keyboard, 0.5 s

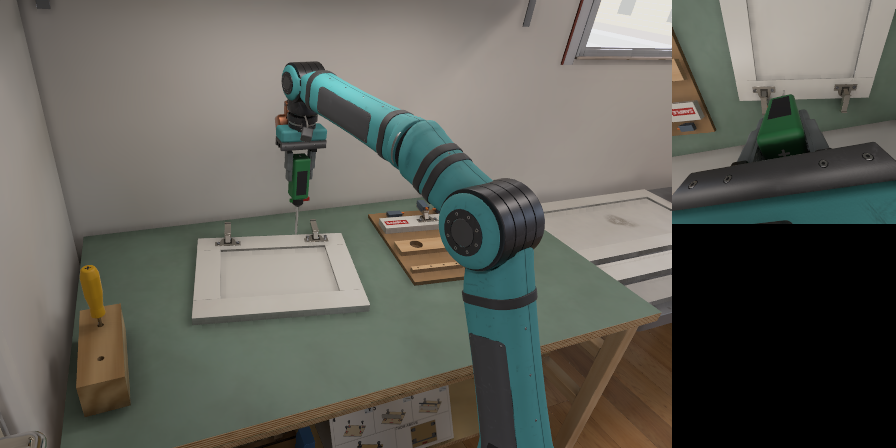R -51 480 1046, -1 100 0, -92 -1 -40, 42. Base. Camera 1512, 4 50 86, 100 -8 0

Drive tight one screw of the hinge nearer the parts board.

> d16 w4 x10
